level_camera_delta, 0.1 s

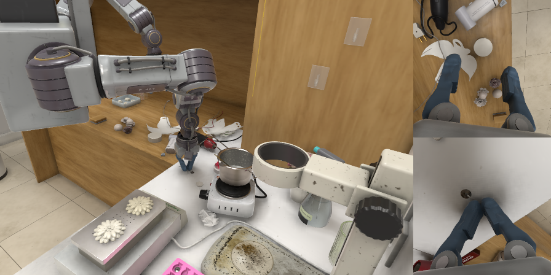R -44 516 742, 0 100 0, -92 0 -38, 0. L -169 322 972, 12 98 -17, -84 0 -55, 50. Base. Camera 530, 2 47 88, 100 -5 0

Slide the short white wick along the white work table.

R502489498496493497500 L500500500
